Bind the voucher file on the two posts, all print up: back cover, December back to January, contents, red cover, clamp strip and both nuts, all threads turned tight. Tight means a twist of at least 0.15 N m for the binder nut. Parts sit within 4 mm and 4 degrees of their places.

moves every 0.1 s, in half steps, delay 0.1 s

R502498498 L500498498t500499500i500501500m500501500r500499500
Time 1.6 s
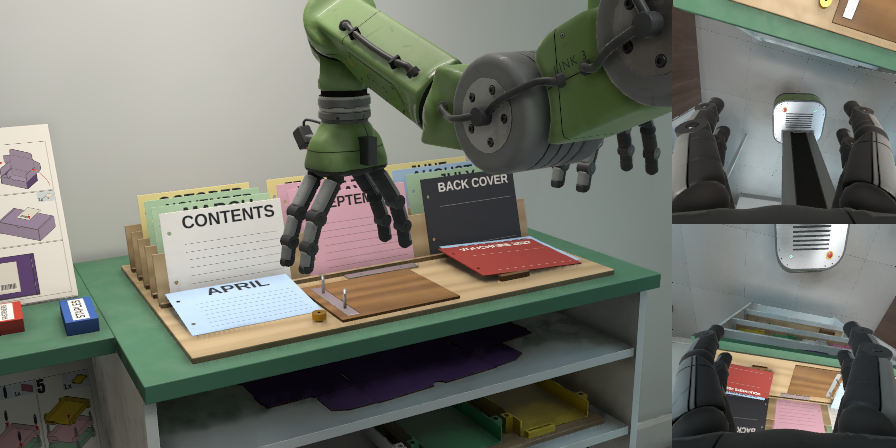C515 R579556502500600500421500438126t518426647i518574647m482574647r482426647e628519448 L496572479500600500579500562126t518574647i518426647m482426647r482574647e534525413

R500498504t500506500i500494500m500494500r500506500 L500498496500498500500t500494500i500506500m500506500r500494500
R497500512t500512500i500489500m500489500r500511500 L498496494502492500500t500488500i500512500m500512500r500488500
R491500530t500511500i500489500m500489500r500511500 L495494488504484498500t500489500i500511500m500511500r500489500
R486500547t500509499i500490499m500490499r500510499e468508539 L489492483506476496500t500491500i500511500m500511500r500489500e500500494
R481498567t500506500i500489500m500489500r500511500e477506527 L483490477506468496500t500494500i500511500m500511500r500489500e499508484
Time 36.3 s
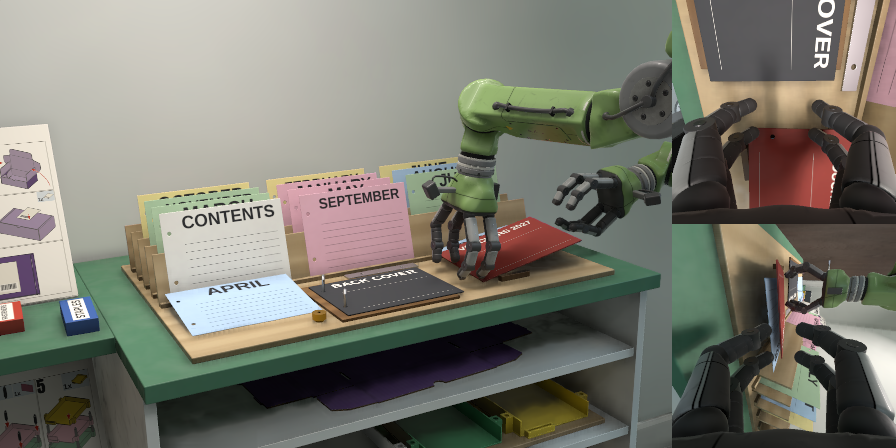C515 R595595599412524460481403484026t518479647i518521647m482520647r482479647e675525575 L542605564485599501459493591059t518538647i518462647m482462646r482538646e599533503

R473518487 Lr500500501
R475508487 L502502498
R479504489
hold
Lm500499501
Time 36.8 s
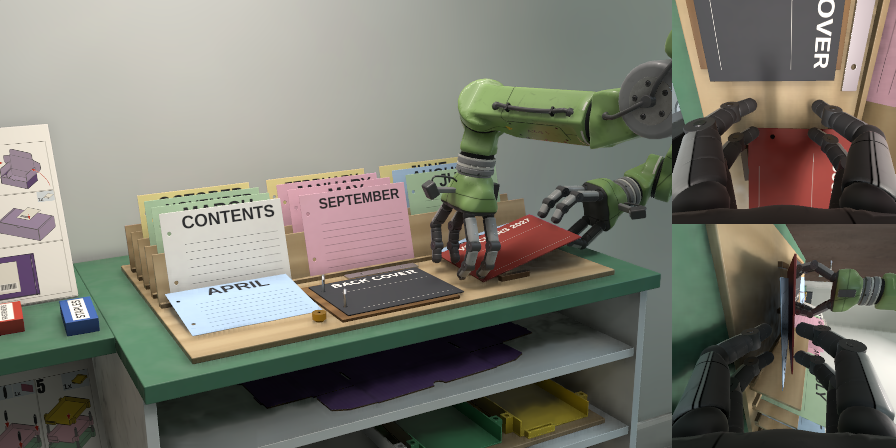C515 R588599596412524460481403483026t518479647i518521647m482520647r482479647e670527577 L542605564485599501459493591059t518538647i518462647m482462646r482538647e599533503

hold
R500498498t500505500i500495500m500495500r500505500
hold
Rt500505500i500495500m500495500r500505500
Rt500505500i500494500m500495500r500505500 Lr500500499
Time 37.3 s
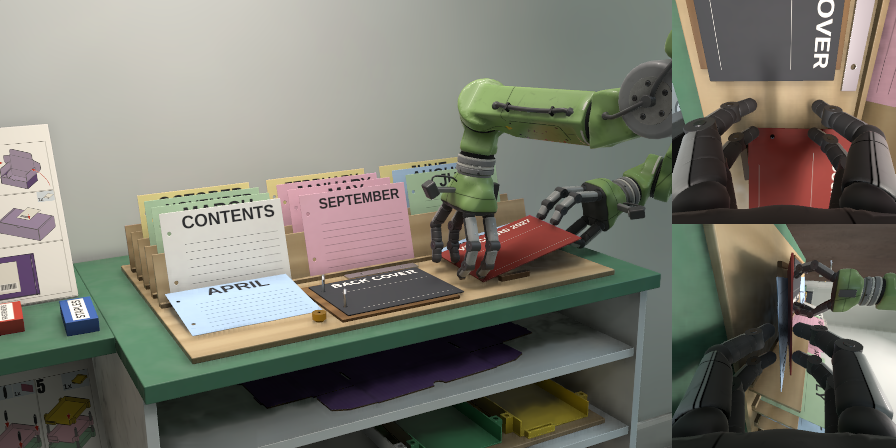C515 R588599596412524460481403483017t518484647i518517647m482516647r482483647e670527577 L542605564485599501459493591059t518538647i518462647m482462647r482538647e599533504

Rt500505500i500495500m500495500r500505500
Rt500505500i500494500m500495500r500505500
Rt500505500i500494500m500495500r500505500
Rt500505500i500494500m500495500r500505500
Rt500505500i500494500m500495500r500505500
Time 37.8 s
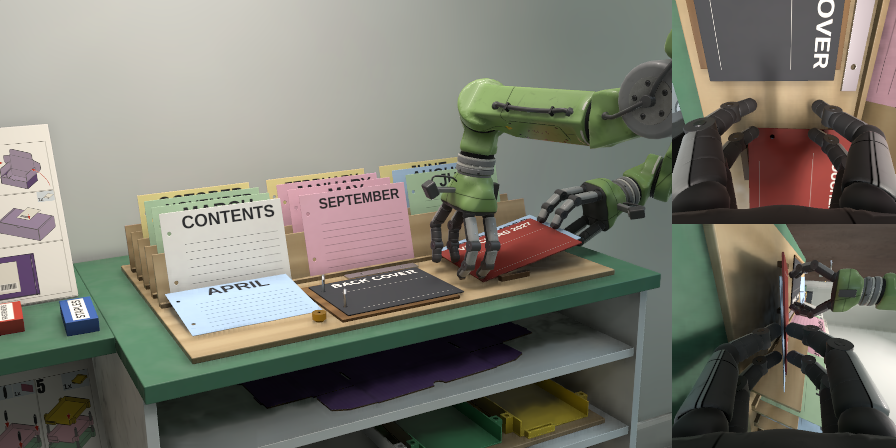C515 R588599596412524460481403483002t518491647i518509647m482510647r482490647e670527577 L542605564485599501459493591059t518538647i518462647m482462647r482538646e599533504

Rt500501499i500498499m500498499r500501499
R500498498t500513493i500480489m500481490r500519490 Lr500500501
R500496498t500525484i500464475m500465476r500535476
Rt500533476i500456463m500457464r500543464
R502496498t500531478i500458465m500459466r500542466 Lm500499500r500501501
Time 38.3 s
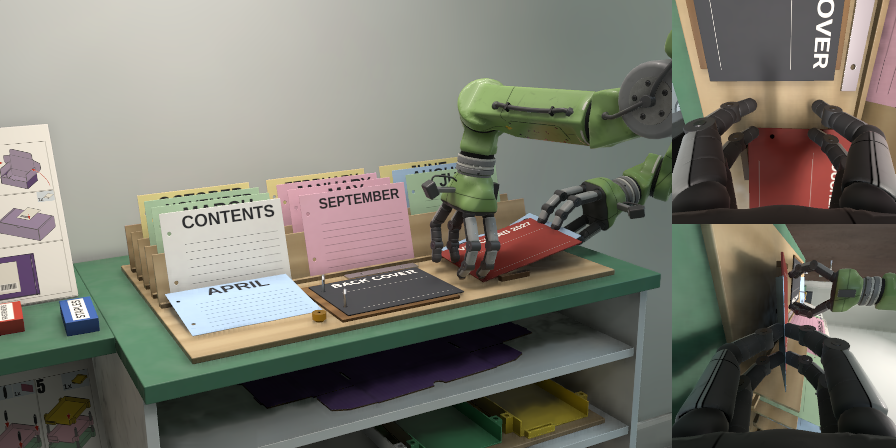C515 R588599596412524460481403483000t518494646i518506646m482506646r482494645e670527577 L542605564485599501459493591059t518538647i518462647m482462647r482538646e599533504

hold
R502498498m500459466r500539468
R500498498t500528480
hold
Lr500501500
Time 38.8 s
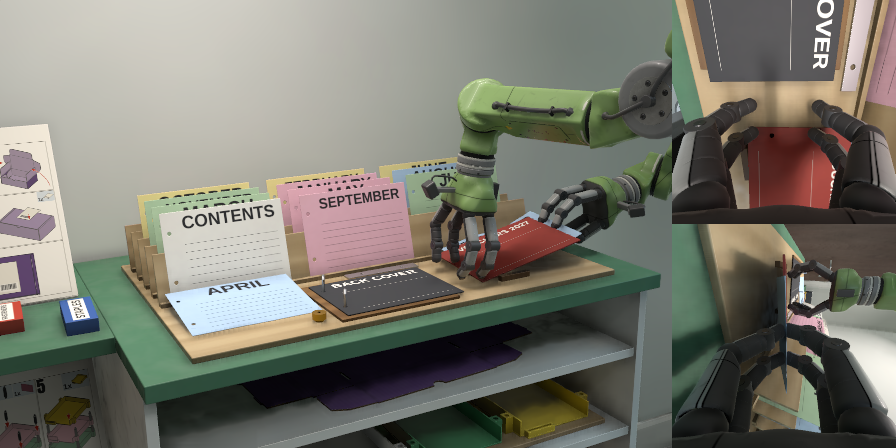C515 R588598596412524460481403484000t518496645i518506646m482505645r482496644e670527576 L542605564485599501459493591059t518538647i518462647m482462647r482538647e599533504

hold
R502498500i500457464
R504498500
R508498500
R512496503 Lm500500501
R516496505 Lm500500501
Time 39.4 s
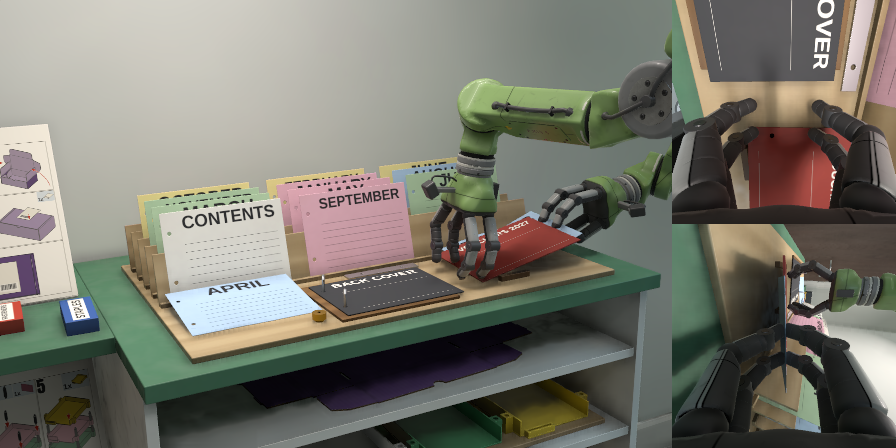C515 R588598596412524460481403484000t518496645i518506646m482505645r482495644e670527576 L542605564485599501459493591059t518538647i518462647m482462647r482538647e599533504

R520494507 Lm500500501r500501500
R520496505 L502504500498500500500m500499500
R518496505 L500504500496500500500m500500499
R514496505 L500504500496500500500m500500499r500499500
R514494503 L500504498496500500500m500501500
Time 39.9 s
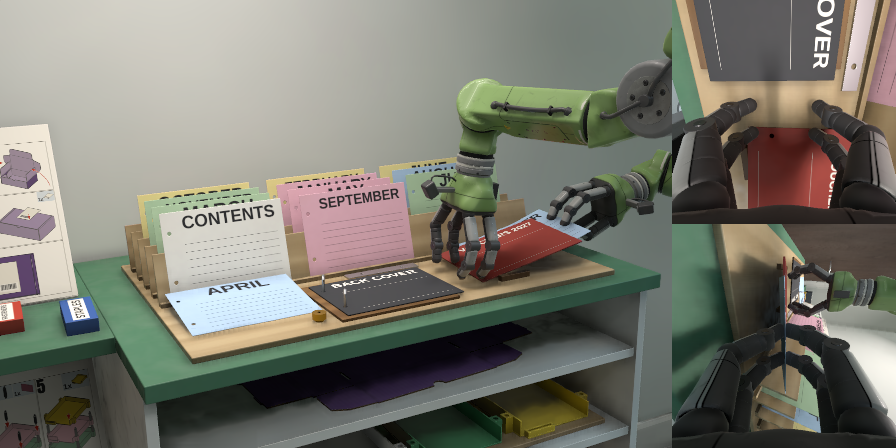C515 R592598597412524460481403483000t518496645i518506646m482505645r482495644e673527576 L542605564486599500459494591059t518538647i518462647m482462647r482539647e598533505

R512496501
R510496500
Re515534477
Re513534477 Lm500501501
Re511534477
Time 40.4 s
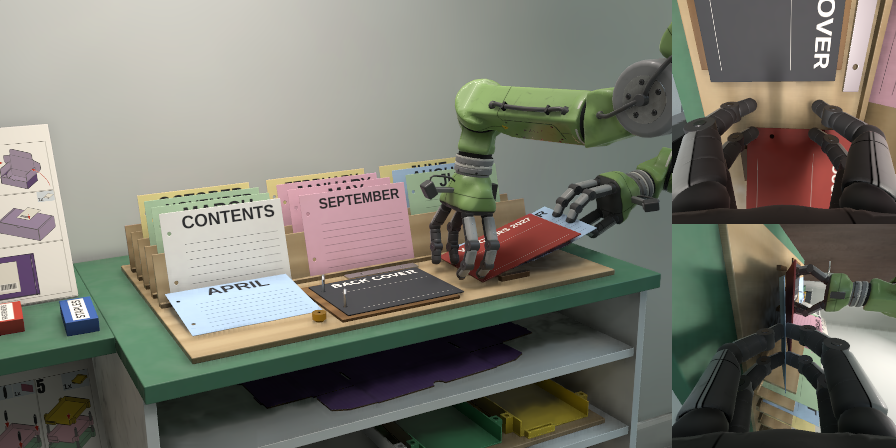C515 R595597598412524460481403483000t518496645i518506646m482505645r482495644e674526575 L542605564486599498459496591059t518538647i518462647m482462646r482538647e597533505

Re511534477
Re513534477
hold
hold
R514500503498500502500e506508498
R528500505498500504500
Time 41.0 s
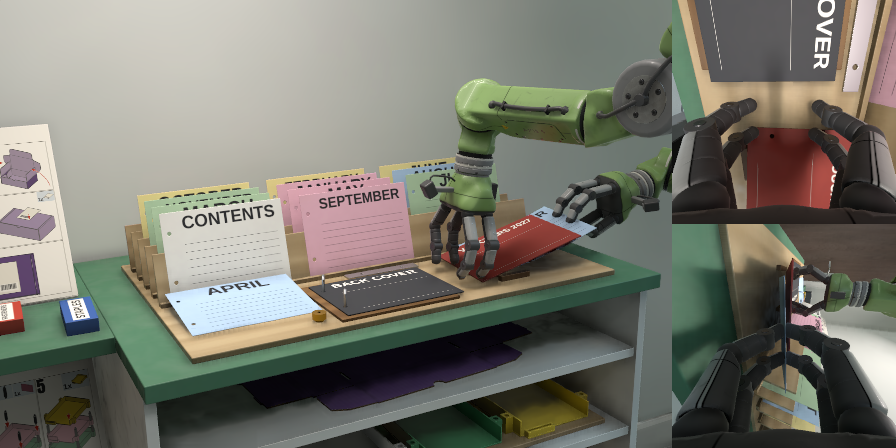C515 R595597598412524460481403484000t518496645i518506646m482505645r482495644e674526575 L542605564486599497459497591059t518538647i518462647m482462647r482538647e597533505

R546500510498500508500
R555496513498500510500
R563498515496500508500
R567498517496502506500
R577498520496504504500 Lr500498500
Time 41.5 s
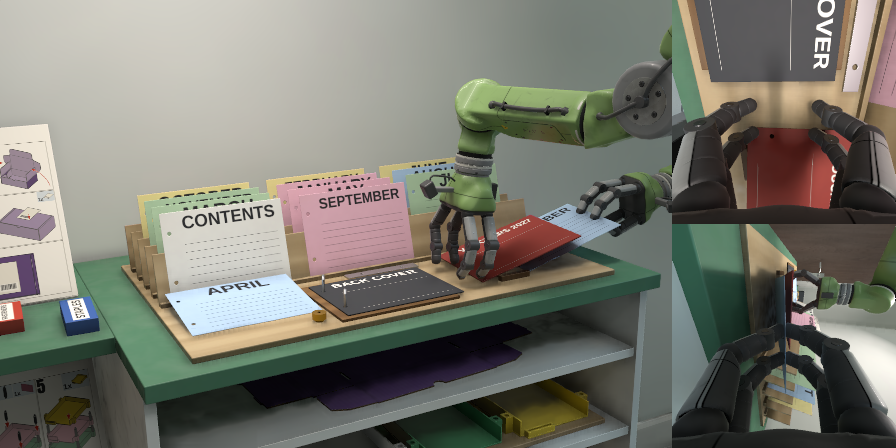C515 R608596602410517460487402487000t518496645i518506646m482505645r482495644e679529577 L542605564486599497459496591059t518538647i518462647m482462647r482538647e597534505

R585498524496506500500
R589498526496506498500 L502502498
R591496526498506498500 L502500498
R591494526498508498500 L500498498
R583484524498508498500 L500496498
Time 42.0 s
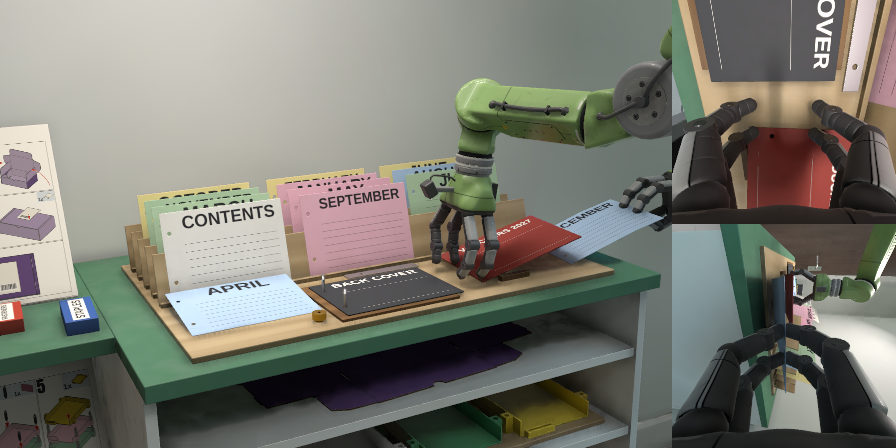C515 R630596609408516465487401490000t518496645i518506646m482505645r482495644e688529578 L542605564486599497459496591059t518538647i518462647m482462647r482538647e597534505

R548452510 L500492498
R500424492 L502492498
R450440468498496500500 L500492498
R414476450498494500500 L500494496
R397502443498492500500 L498492498m500499500r500501500
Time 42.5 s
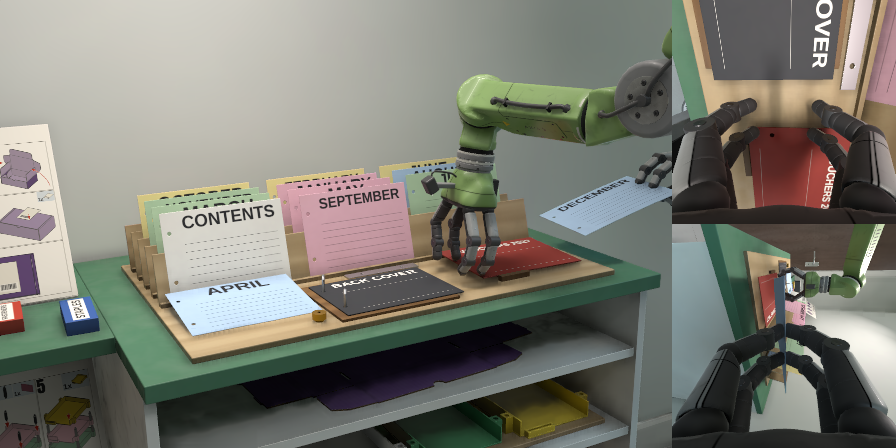C515 R632585608407517466485401492000t518496645i518506646m482505645r482495644e691526570 L542603564486599498459496591059t518538647i518462647m482463647r482537647e598533505

R395508445498494500500 L498488500t500497500i500503500m500503500r500497500
R395510445498494500500 L498472506t500492500i500508500m500509500r500492500
R397512443500494500500 L498452510t500488500i500512500m500512500r500488500
R397512443500496500500 L493424516502500498500t500488500i500512500m500513500r500488500
R399510443500496500500 L491404518506500498500t500488500i500512500m500513500r500488500
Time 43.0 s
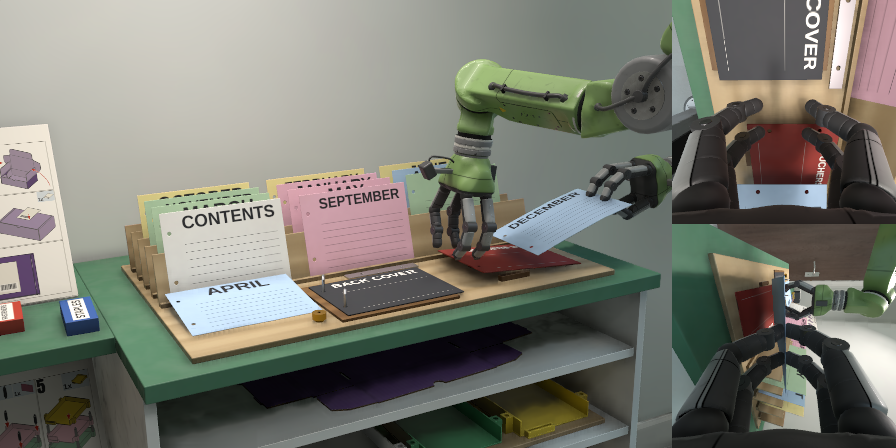C515 R608587595410517461485401492000t518496645i518506646m482505645r482495644e683527564 L541598565486599497459496591046t518530647i518469647m482469647r482530647e597532506

R403510445498496498500 L493392516514500495500t500496499i500505499m500506498r500495499
R414508452498496498500 L497390512520498493500t500485495i500521493m500522492r500479493
R436506463 L500390508529498489500t500496500i500504500m500503500r500496500
R459504476500498500500 L504394504533498488500t500494498i500510497m500509497r500491497
R481502487 L506404502535498488500t500484493i500523489m500523489r500478489
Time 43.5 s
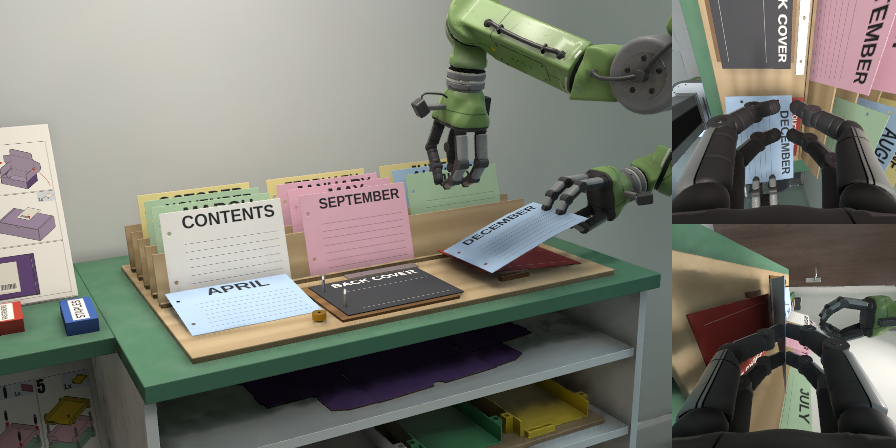C515 R585590582411517457484402492000t518496645i518506646m482505645r482495644e676528563 L540569570491598515457483589011t518514645i518487644m482488644r482512644e596526506

L504416502531498489500t500503502i500496502m500495502r500505502e504480490
L504438502522498493500
L502460502514500495500
Re521536473 L502484500
Ri500457463r500539469
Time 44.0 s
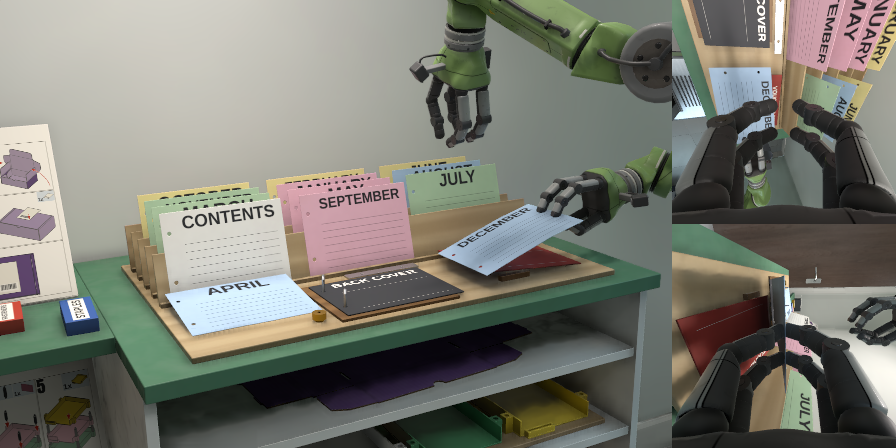C515 R583590581412517457484402492000t518496645i518506646m482505645r482495644e674527564 L541552571498594535455468583016t518517647i518484646m482484646r482516646e598522504

L502498498
hold
R502498498
hold
R502498498
R502498498
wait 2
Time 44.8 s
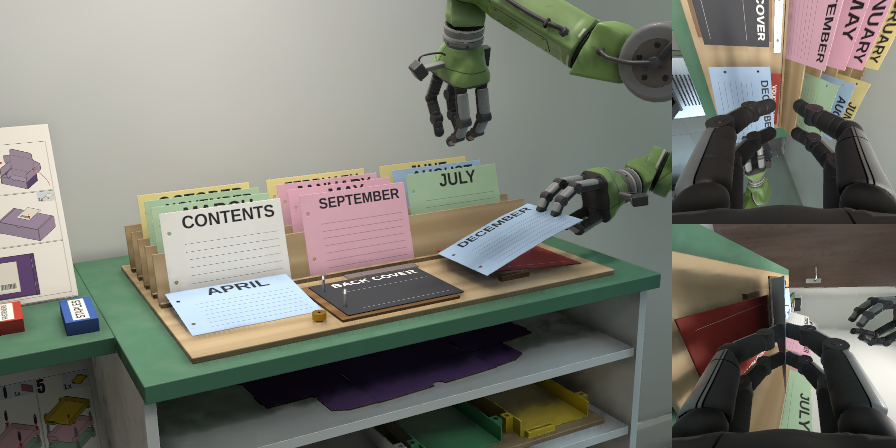C515 R583590581412517457484402492000t518496645i518506646m482505645r482495645e674527564 L541552571498594535455468583018t518517647i518483646m482483646r482517646e597522504

B500503500
B500511500
B500523500
B501535500
B501546500
B501554500
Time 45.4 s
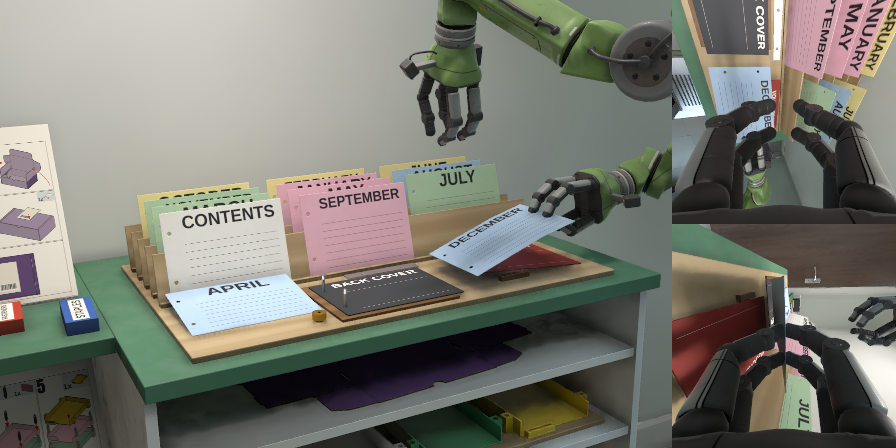C515 R577590579411517457485401493000t518496645i518506646m482505645r482495645e667527560 L535551568497594535455468583018t518517647i518483646m482483646r482517646e590522500

B501559499
R500498498 B501559499
B501558500
B501553500
B501546500
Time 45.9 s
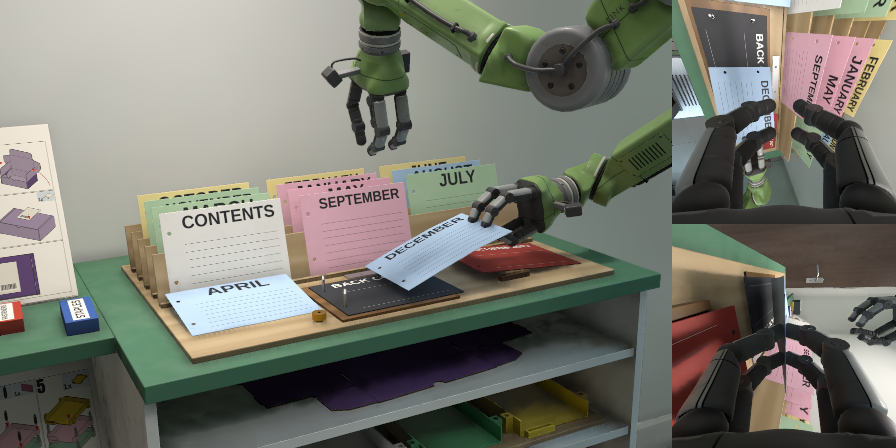C515 R549590566412518457484402492000t518496645i518506646m482505645r482495645e640527548 L506552555498594535455468583018t518517647i518483646m482483646r482517646e564522488

B500536500
B500525500
B500513500
hold
hold
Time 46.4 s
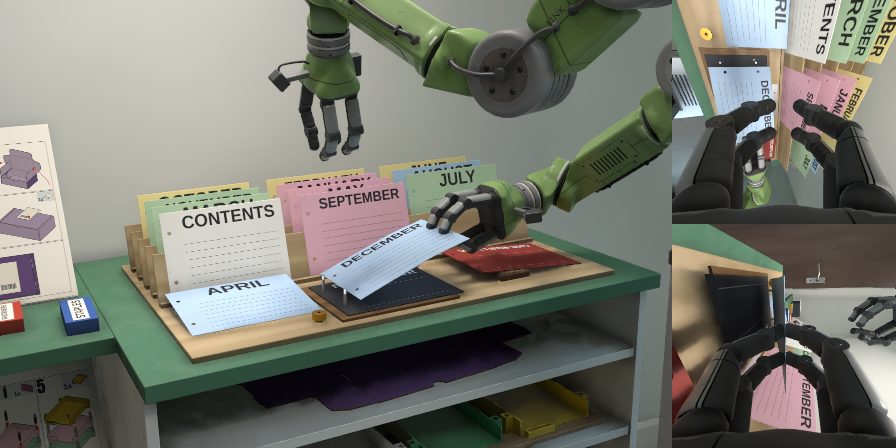C515 R533590559412518457484402492000t518496645i518506646m482505645r482495645e625527541 L491552548498594535455468583018t518517647i518483646m482483646r482517646e548522481

hold
hold
hold
hold
hold
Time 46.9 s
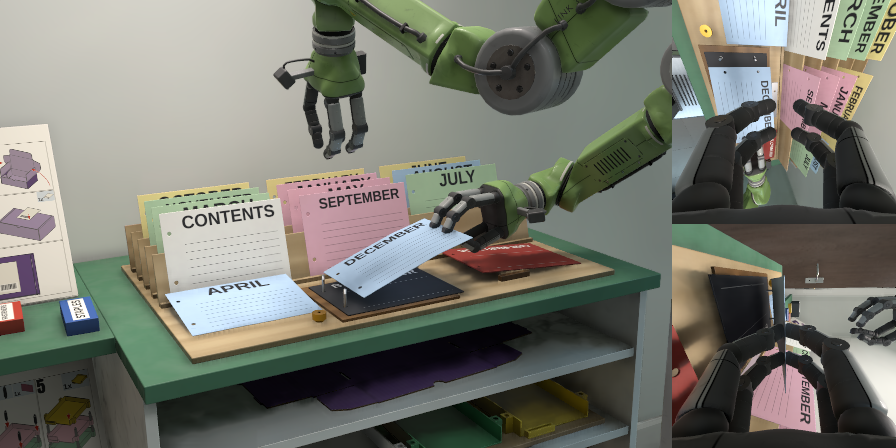C515 R535590559411517457485401492000t518496645i518506646m482505645r482495645e625527541 L492552549498594535455468583018t518517647i518483646m482483646r482517646e548522481

hold
hold
R504488500
R502482498e509500488
R492488492498500504500e504508490
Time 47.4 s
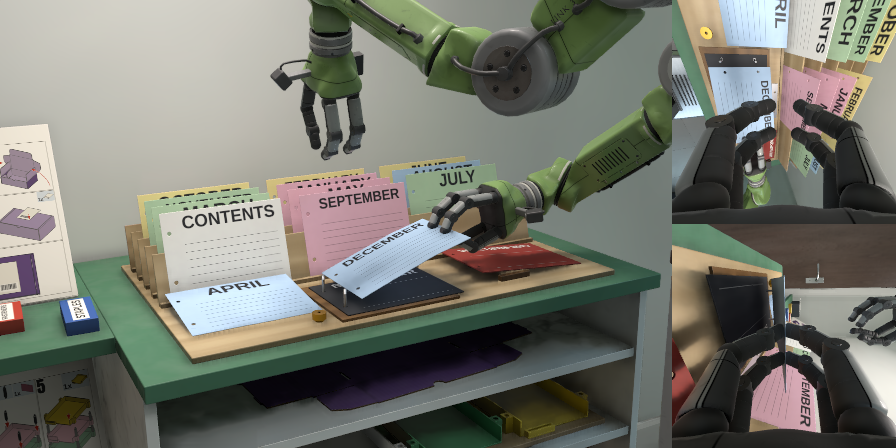C515 R534589559412517457484402492000t518496645i518506646m482505645r482495645e625527541 L492552549498594535455468583018t518517647i518483646m482483646r482517646e548522481

R485500483498500506500
R483506483498500508500
R487510485498500508500
R492516492
R498516496
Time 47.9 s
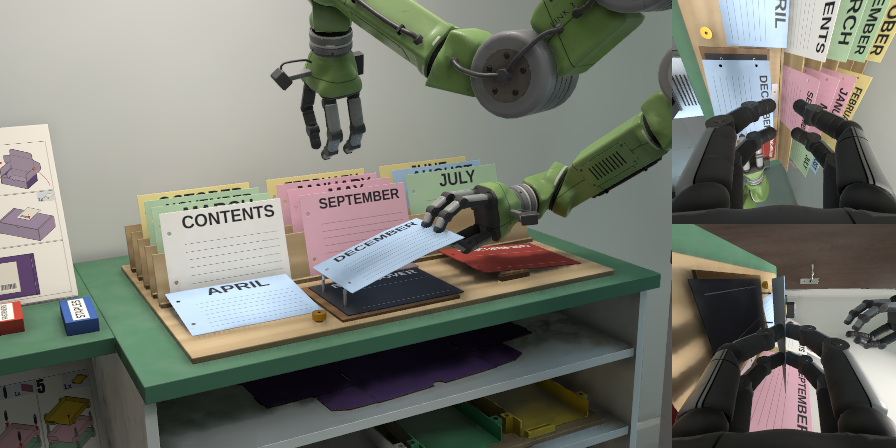C515 R531588556411513457488401494000t518496645i518506646m482505645r482495645e624529540 L492552549498594535455468583018t518517647i518483646m482483646r482517646e548523481

R502514498
R502510500
R502506500
R502506500t500528481i500456462m500458465r500539470
R502506500
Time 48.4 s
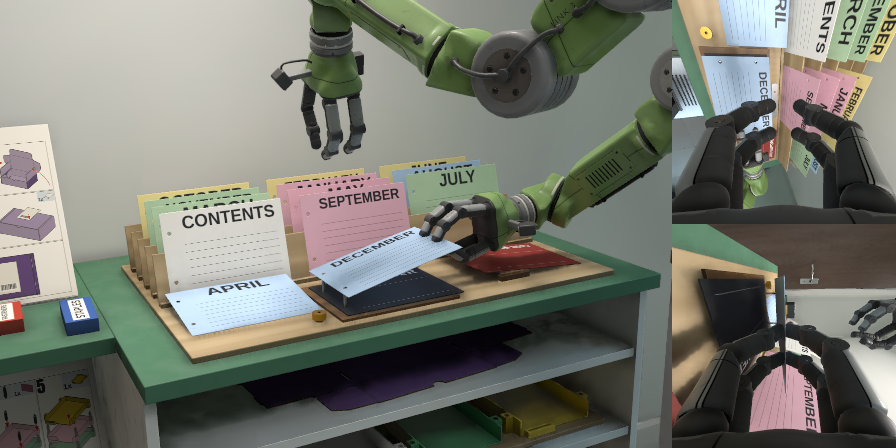C515 R531592556411512456490401495000t518496645i518506646m482505645r482495645e623530542 L492552549498594535455468583018t518517647i518483646m482483646r482517646e548523481

R502506500
hold
R502502500
hold
R502498498
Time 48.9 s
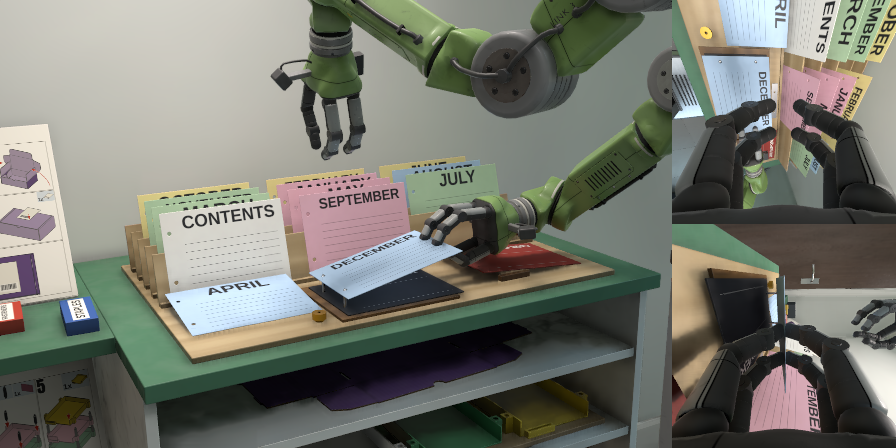C515 R531594556411512457490401494000t518496645i518506646m482505645r482495645e622531543 L492552549498594535455468583018t518517647i518483646m482483646r482517646e548523481

R502498498
Rt500522487i500464474m500466476r500532479e494490508 L500500500
Rt500508496i500486493m500487493r500512494 L492502504
Rt500499500i500500501m500500501r500500501e500502500 L479504511498500500500e494496506
R502504498i500501500m500501500r500499500 L457512522494500502500
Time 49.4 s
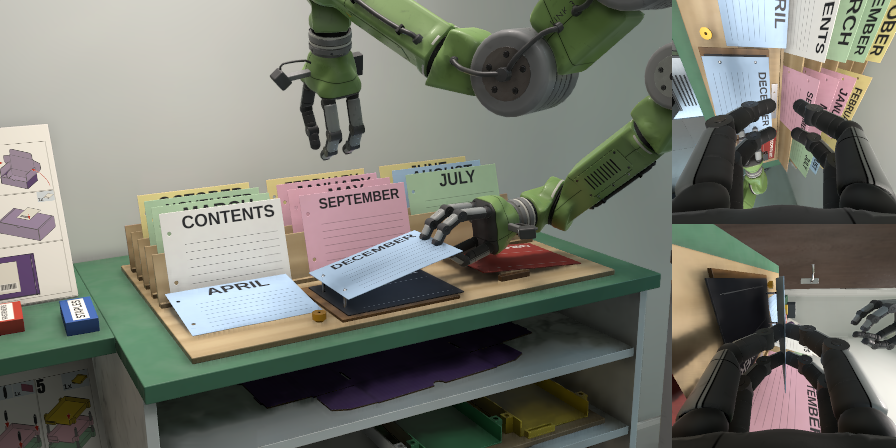C515 R531594556411512457490401494000t518495645i518506646m482505645r482495645e621530544 L491552549498594535455468583018t518517647i518483646m482483646r482517646e548522482

Rt500499499i500501499m500501499r500499499e504512496 L436516533492500502500e471492525
R500502500t500499499i500502499m500501499r500499499 L420522542492500502500
Rt500495500i500506500m500505500r500495500 L410526546490500502500
R500500498502500496500t500490501i500509500m500509500r500490501 L404526549490500504500
R500498498504500490500t500492501r500492501 L406526548492500506500
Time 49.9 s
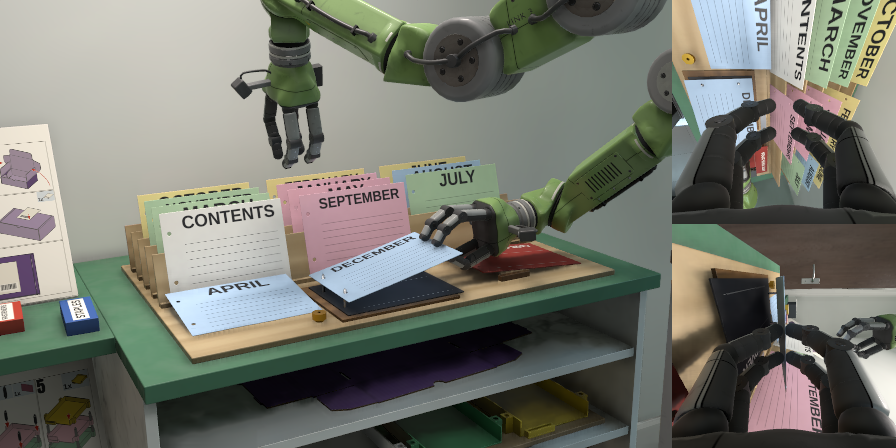C515 R531594556411512457490401494003t518491645i518510646m482509646r482491645e622532543 L474557558498596528455474585018t518517647i518483646m482483646r482517646e533518493

R500498496507498482500t500496501i500504500m500505501 L406526548492500506500e421484564
R502496496511498479500 L408526548492500506500e419480564
R510496500511500481500e517484483 L406524548492500506500
R520496507507500486500 L408526548492500506500
R527492515504500496500t500499500 L414524544492500504500
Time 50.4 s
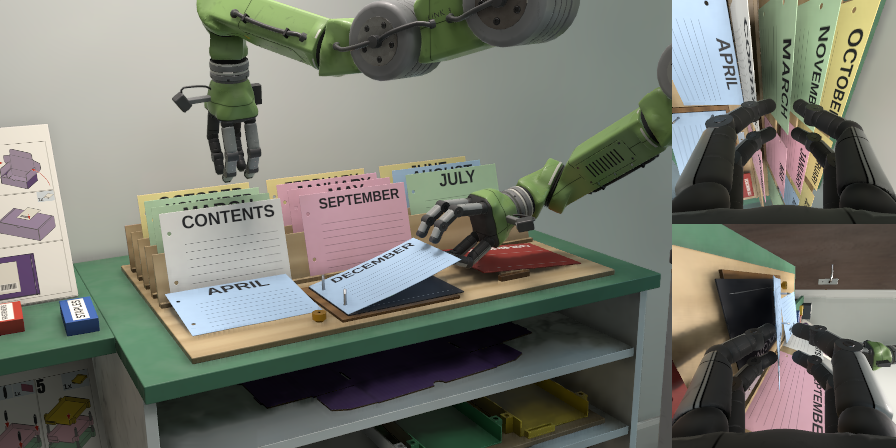C515 R531595556414527458476404487017t518484646i518517646m482517647r482484646e625528539 L449565570496598520456480588018t518517647i518483646m482483646r482517646e512512510

R529478525506498506500 L424520540494500504500
R518458533509496516500 L445512529496500506500
R500436540513494527500 L467506516
R490428540517494531500 L488502507500498504500
R490432538517494531500r500499500
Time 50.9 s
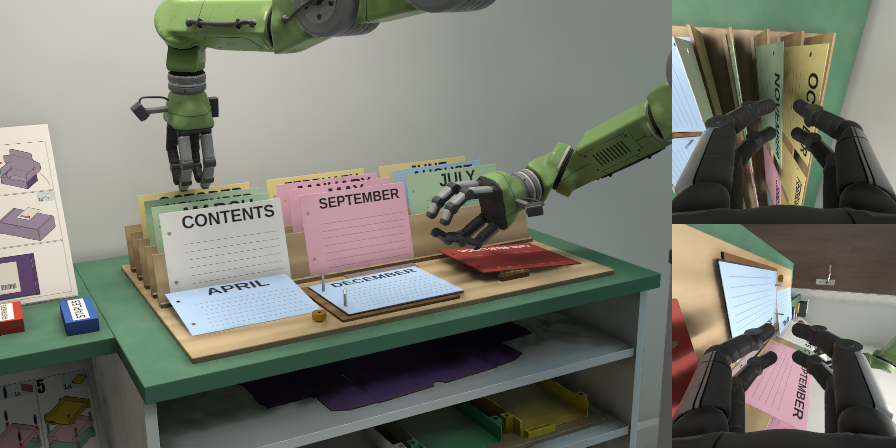C515 R535587563413524458483403480018t518483646i518517646m482517647r482484646e627527539 L432570579494599514457485589018t518517647i518483646m482483646r482517646e496500522

R493448528511496523500
R495466518507496514500 L504496498500500500500
R498484508504498508500
hold
hold
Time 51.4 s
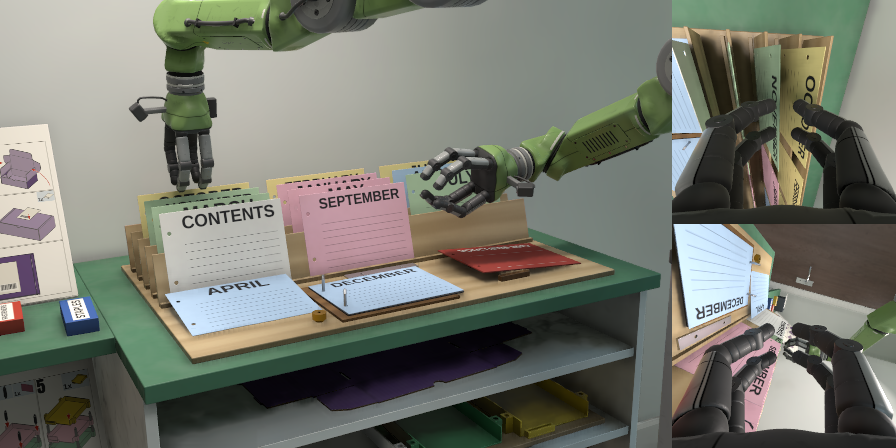C515 R532575570411513456501404471018t518483646i518517646m482517647r482483646e626526543 L431570579494599514457485589018t518517647i518483646m482483646r482517646e496499522

R504498498
hold
hold
L504496496
hold
hold
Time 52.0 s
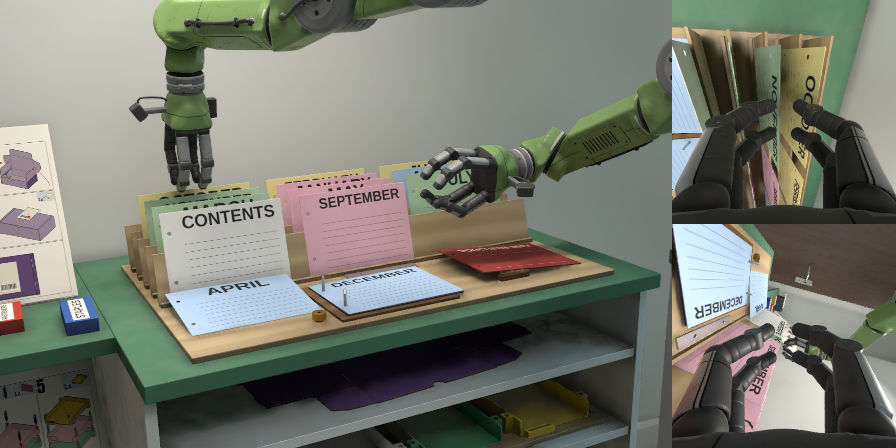C515 R532575570411512456501404471018t518483646i518517646m482517647r482483646e626527543 L431570579493599514457485589018t518517647i518483646m482483646r482517646e496499522

hold
R502498498502500500500t500499500i500502500m500501500r500499500 L504504496
R502498498504500502500 L504514496
R502496498510498504500 L506526494
R502496500514498507500 L504532494t500496499i500502500m500502500r500498500
R502494502520498509500 L504530494t500494499i500505500m500504500r500496500
